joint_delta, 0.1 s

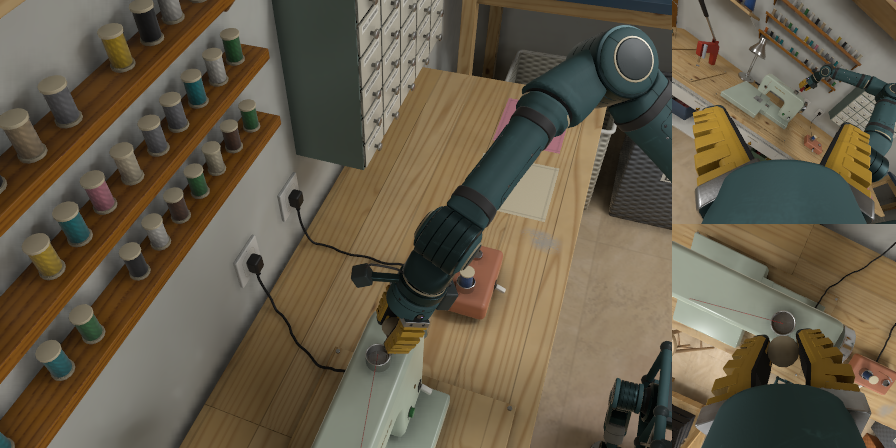R joints -66 -29 -97 100 115 -53 44, 355 -656 370, 21 -31 -93, -84 -55 0, 27. L joints 7 7 1 131 79 68 66, 432 67 506, 21 -98 -7, -88 -22 41, 87. Torso joints 193. Camera 839 -479 1172, -60 -31 -74, -39 92 -7

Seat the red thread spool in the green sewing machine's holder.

R485494491484495493498495 L500500500500500500500501
